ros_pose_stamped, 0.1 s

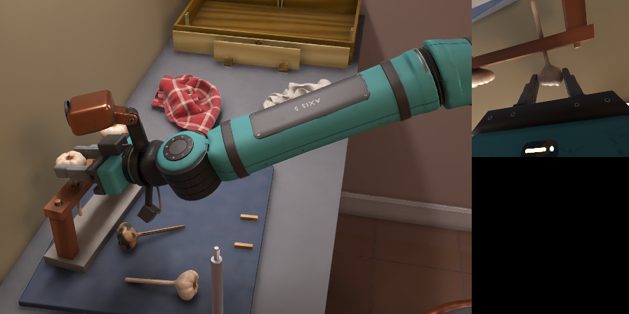R 766 431 194, 95 19 -24, -19 98 0, 47. Camera 75 994 822, 44 -68 -59, -83 -55 0
pose: {position: {x: 0.7661, y: 0.4311, z: 0.1943}, orientation: {x: -0.077, y: 0.784, z: 0.060, w: 0.613}}
gripper: {position: 0.0467}

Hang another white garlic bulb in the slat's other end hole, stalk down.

pose: {position: {x: 0.7654, y: 0.4310, z: 0.1747}, orientation: {x: -0.076, y: 0.785, z: 0.060, w: 0.612}}
gripper: {position: 0.0443}
